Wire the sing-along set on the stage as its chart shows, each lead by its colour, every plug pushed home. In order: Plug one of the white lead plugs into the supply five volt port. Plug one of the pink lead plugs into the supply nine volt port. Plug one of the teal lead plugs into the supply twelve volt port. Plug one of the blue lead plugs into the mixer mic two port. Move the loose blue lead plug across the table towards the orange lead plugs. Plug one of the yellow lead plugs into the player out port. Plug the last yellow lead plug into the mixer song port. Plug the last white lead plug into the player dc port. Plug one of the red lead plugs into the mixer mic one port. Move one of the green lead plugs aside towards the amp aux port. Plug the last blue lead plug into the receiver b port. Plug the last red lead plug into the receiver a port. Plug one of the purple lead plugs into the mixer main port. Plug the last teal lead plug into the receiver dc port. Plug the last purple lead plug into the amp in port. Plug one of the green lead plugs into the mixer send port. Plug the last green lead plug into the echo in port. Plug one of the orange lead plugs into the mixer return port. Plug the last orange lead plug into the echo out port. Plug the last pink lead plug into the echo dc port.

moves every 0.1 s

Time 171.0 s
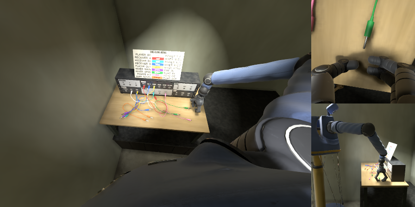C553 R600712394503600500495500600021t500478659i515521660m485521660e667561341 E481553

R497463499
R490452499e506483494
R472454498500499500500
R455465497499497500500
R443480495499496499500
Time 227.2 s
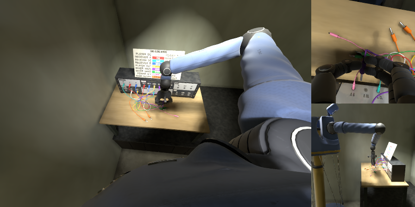C553 R520685387501600506400501501004t500486658i515512659m485514659e620556379 E481553

hold
hold
R502501499
hold
R507502500
R513504502
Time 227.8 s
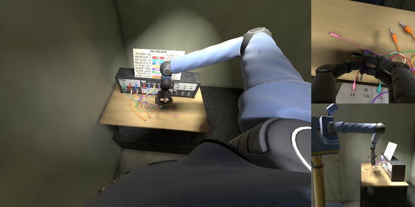C553 R520685387501600507400501501004t500486658i515512659m485514659e621556379 E481553

R522507504500500501500
R530510506
R536511507
R537512509e521501487
R536513511e518500488
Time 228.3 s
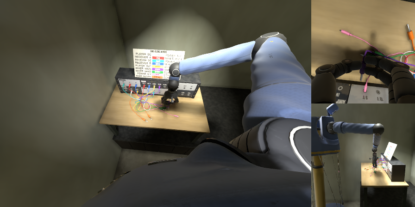C553 R535690391500600506400500501004t500486658i515512659m485514659e634559371 E481553

R535514515e515502489
R532516519e513503491
R529515523
R525515526
R521515527
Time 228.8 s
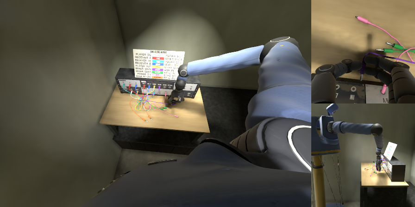C553 R551698402500600506400500501004t500486658i515512659m485514659e642561365 E481553

R515512524
R510509520
R507507514
R505505509
R504503504
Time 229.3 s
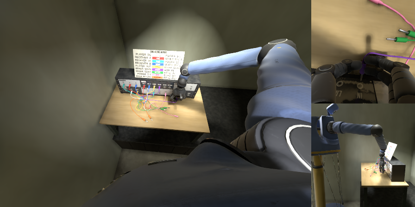C553 R555703411500600506400500501004t500486658i515512659m485514659e642562365 E481553

hold
hold
R501500499
R501501500
R501501504502501500500
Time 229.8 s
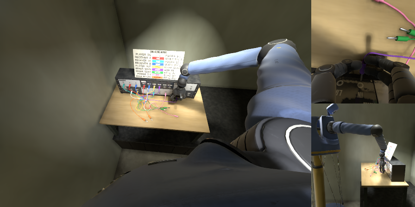C553 R556703412500600507400500501004t500486658i515512659m485514659e642563365 E481553

R501501507503501500500
R501501508
R501501507501500500500
R502501506e492498506
R502501506e492497506
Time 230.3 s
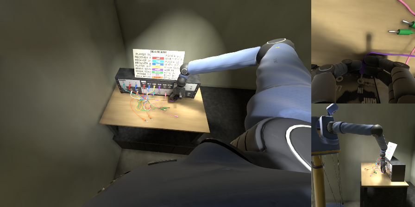C553 R556703416501600509400500502004t500486658i515512659m485514659e641562366 E481553

R502501507
R502500508
R503501509
R502500509
hold
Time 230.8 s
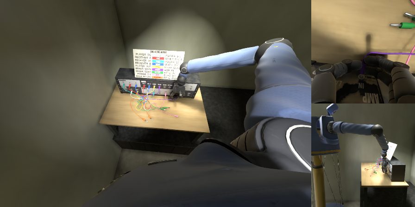C553 R556703420501600509400500502004t500486658i515512659m485514659e639562367 E481553

hold
hold
R502500505
R502500510
R502501512
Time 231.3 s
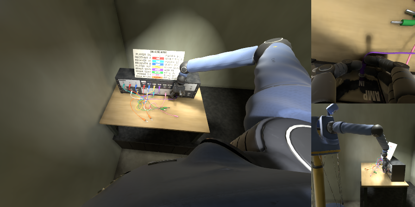C553 R556703423501600509400500502004t500486658i515512659m485514659e639562368 E481553

R502500512
R502500511
R502501510
hold
hold
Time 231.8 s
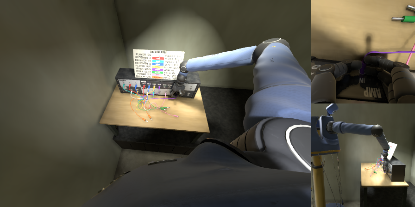C553 R556703425501600509400501502004t500486658i515512659m485514659e638563370 E481553

R501501504t500519488m500482491
R501500499t500513492i500490495m500488494
Rt500501498i500501499m500499498
R501501499t500493501i500508501m500506500
Rt500491501i500509501m500508500
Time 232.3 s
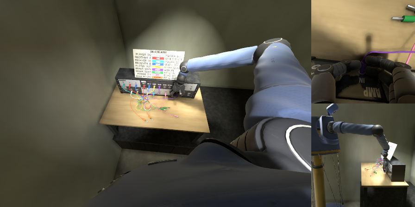C553 R556703424501600509400500502009t500484658i515514659m485515659e638563368 E481553

R501500498t500492501i500509501m500507501
R501493495t500496501i500504501m500503501
R501484490t500499500i500501500e501490500
R499476478t500501500i500499500e506484497
R497473465
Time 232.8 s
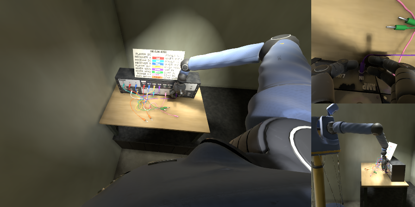C553 R556696419501600509400500502022t500477659i515522660m485522660e641558366 E481553

R494475456499507500500
R489480454499515500500
R484489465498526501500
R480496477497535501500e479500516
R478499484497540501500
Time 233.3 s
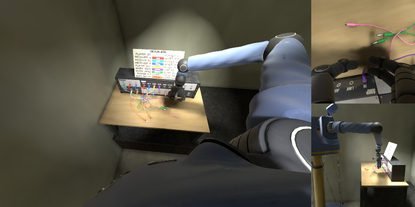C553 R549687401502600508407500537021t500477659i515521660m485521660e642557366 E481553

R477499485498542501500
R478502486498542501500
R478504489498542502500e473506517
R479509493499541502500
R479512497499538502500
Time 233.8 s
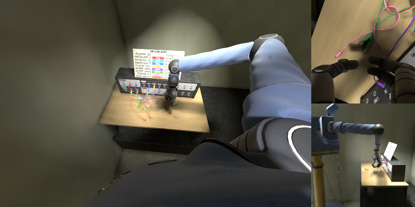C553 R535689394504600502465500594021t500477659i515521660m485521660e632560372 E481553

R482514500499532502500
R486514502500525501500
R492510502500517501500
R496506501500509501500
R499503500501504501500
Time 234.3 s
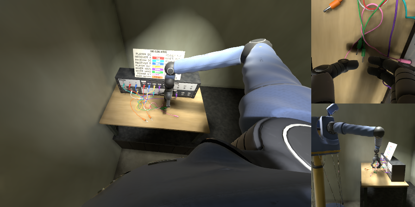C553 R529694395503600500499500600021t500477659i515521660m485521660e627566375 E481553

R501502499
R502501499500500500500
hold
R501502500
R500507500498499500500e488501506
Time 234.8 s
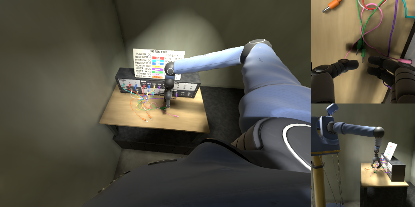C553 R529694395503600500499500600021t500477659i515521660m485521660e627566375 E481553

R500515501495499499500e482504509
R499527502492499498500e474511512
R498536503490499498500e469519513
R498534502492499499500e474517510
R500528500496499499500
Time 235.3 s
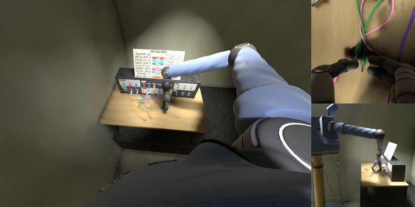C553 R528709395506599486497514599021t500477659i515521660m485521660e617573379 E481553

R501517499
R501511499
R499505499
R496504499
R494504500m500499500
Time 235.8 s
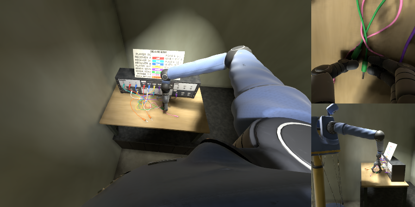C553 R527713396506599486497514599021t500478658i515521660m485521660e614576380 E481553

R493504500
hold
Ri500501502
R500503499
Ri500502502
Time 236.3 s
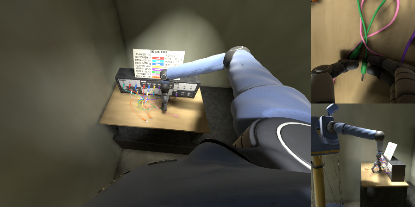C553 R525714396506599486497514599020t500478659i515520659m485520660e613576381 E481553

Rt500503500i500499502m500496500
Rt500505500i500497501m500495500
Rt500505500i500496501m500495500
Rt500504500i500496501m500495500
Rt500503500i500497501m500495500
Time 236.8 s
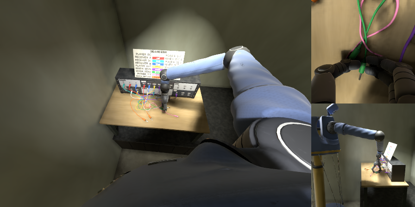C553 R525714396506599486497514599010t500483659i515516659m485515660e613576380 E481553

Rt500498500i500496501m500499500
Rt500499500i500501501m500499500
Rt500507496i500496499m500493497
Rt500516491i500490495m500487493
Rt500521487i500485492m500483490
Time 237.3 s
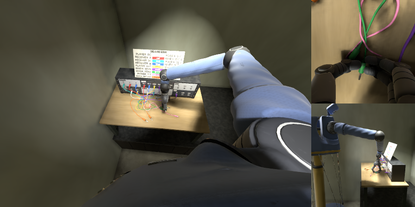C553 R525714396506599486497514599005t500485658i515513658m485512660e613577381 E481553

Ri500485492m500483490
Rt500520487
Ri500485492m500482490
hold
hold
R501495498500498500500
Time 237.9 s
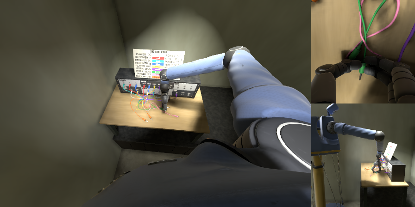C553 R525714396506599486497514599004t500485658i515512658m485512660e613577381 E481553

R502486496501496500500
R502472494502492500500
R503462493503487500500t500518488i500488494m500484491e502476503
R502455494505477501500t500516490i500489495m500485492e503469503
R501455496506468502500t500518488i500488494m500484491e503468502
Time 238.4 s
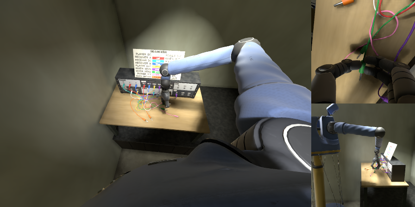C553 R526696393507600495470507595004t500485659i515512659m485512660e617567380 E481553

R499462500507462503500t500520487i500486493m500482490
R499470504507460504500t500521486i500485492m500481489
R499476506507459505500
R499478507507459507500e522485489
R499480509505459508500e525486486
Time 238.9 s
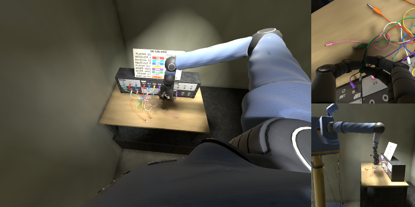C553 R524680396496599510414491550004t500486659i515512659m485513660e628555375 E481553

R499482513504461508500e525491486
R500490524503466508500
R501501534502471507500
R501504536501480505500
R501508529500488503500e491500506
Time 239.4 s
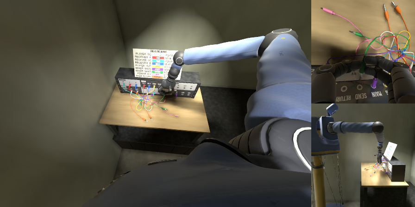C553 R523677411480598507402480501004t500486659i515512659m485513660e637554369 E481553

R501507519500494502500t500520486
R501504511501497501500t500517489i500488494m500484492
R503503504t500516489
R502501501t500515490i500489494m500485492
R502501500500500501500
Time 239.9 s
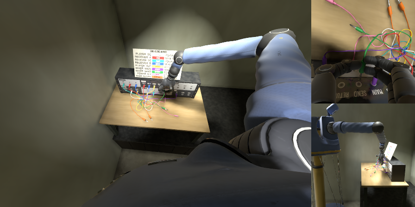C553 R523679415479597507402479496004t500485659i515512659m485512661e636554370 E481553

hold
hold
hold
hold
R502499503499501500500
R502499506499502500500
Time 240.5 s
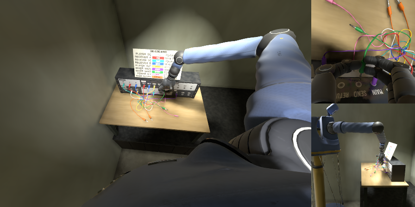C553 R523679416478597506402479497004t500485659i515512659m485512661e636554370 E481553

R502499507499502500500
R502500506
R502500506
R502501506
R502501507
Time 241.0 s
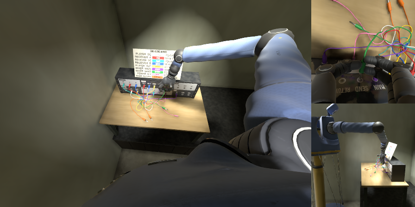C553 R524678420479598506402479499004t500485659i515512659m485512661e635554371 E481553

R502501508
R502500509t500517489i500488494m500484491
R502500508t500519487i500487493m500483490
R502500505t500520486i500485492m500481489
Rt500521485m500480488
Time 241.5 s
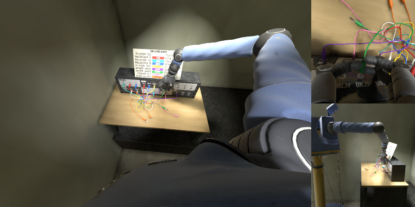C553 R524679423479598505402479499004t500485659i515511659m485513661e634555372 E481553

hold
Ri500484491
R502500501
R502500505
R502500509
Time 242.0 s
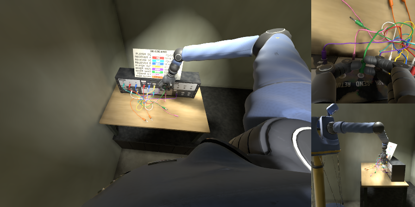C553 R524679424479598505402479498004t500485659i515511659m485512661e633555372 E481553

R502500510
R503499512
R503500512e490496507
R502500510
R502499507
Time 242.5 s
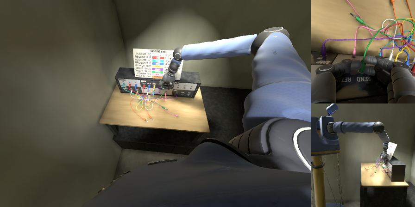C553 R524679428479598505402479498004t500485659i515511659m485512661e632554373 E481553

hold
hold
R502500503t500519487i500486493m500483490
R501500499500500500500t500509493i500495496m500493494
Rt500497498i500506500m500504498
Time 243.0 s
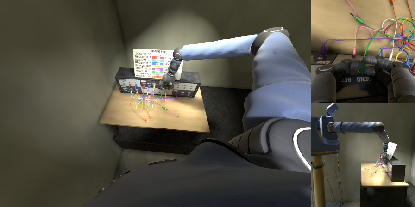C553 R524679428479598505402479499004t500485659i515511659m485513661e632554373 E481553

R501500499t500492499i500510501m500508499
Rt500492501i500510502m500509500
R501499497t500494501
R503492495t500498500i500502500m500502500
R504484489500500499500
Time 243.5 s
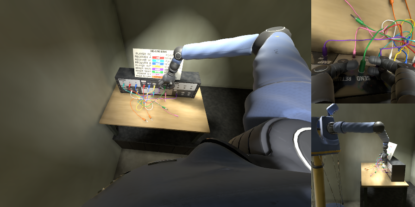C553 R525676426479598505402479498022t500477658i515522660m485522660e633553372 E481553

R500477474500500494500t500501500m500499500
R496476460500499488500
R493481454501490485500e467477519
R493489456501478486500e463477520
R497497468501466491500
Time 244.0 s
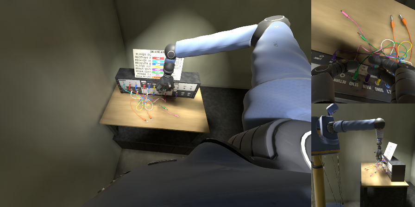C553 R522668406497600506403499477021t500478659i515521660m485521660e626545376 E481553

R501502480500458496500
R504504487499455499500
R504504488499455499500e494494503
R503504488499455500500e493492503
R501503489500454500500e493493503
